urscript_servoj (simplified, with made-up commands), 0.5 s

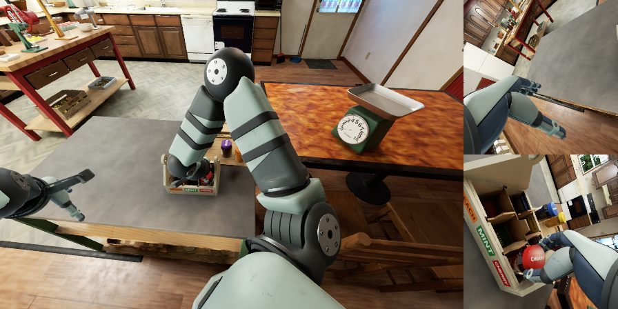R joints 133 17 26 128 62 14 37, 428 -286 94, -12 -15 -98, 79 -61 -1, 43, tips 12 10 104, 20 66 105, 5 65 105, -8 36 47. L joints 153 7 47 109 46 -13 7, 498 49 280, 0 0 -100, -100 0 0, 81, tips 13 10 103, 18 -89 104, 3 -89 105, -11 -90 102. Torso joints 669. Base. Head -50 48. Camera 105 -61 641, 43 -51 -74, -77 -64 0
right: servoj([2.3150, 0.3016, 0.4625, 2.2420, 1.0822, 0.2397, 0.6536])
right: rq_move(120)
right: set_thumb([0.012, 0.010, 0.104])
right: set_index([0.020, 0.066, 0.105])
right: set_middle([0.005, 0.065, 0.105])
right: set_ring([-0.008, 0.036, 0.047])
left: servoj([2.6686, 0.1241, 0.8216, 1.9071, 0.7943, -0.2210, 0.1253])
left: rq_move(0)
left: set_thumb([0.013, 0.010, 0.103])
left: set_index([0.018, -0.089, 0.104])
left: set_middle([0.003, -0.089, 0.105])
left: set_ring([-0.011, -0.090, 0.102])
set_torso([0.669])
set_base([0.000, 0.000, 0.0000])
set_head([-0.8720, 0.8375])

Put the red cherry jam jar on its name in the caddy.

right: servoj([2.3170, 0.3027, 0.4628, 2.2424, 1.0817, 0.2378, 0.6518])
right: rq_move(111)
right: set_index([0.020, 0.067, 0.106])
right: set_middle([0.005, 0.067, 0.105])
right: set_ring([-0.008, 0.035, 0.047])
left: servoj([2.6676, 0.1239, 0.8210, 1.9056, 0.7939, -0.2212, 0.1244])
set_base([0.000, 0.000, -0.0002])
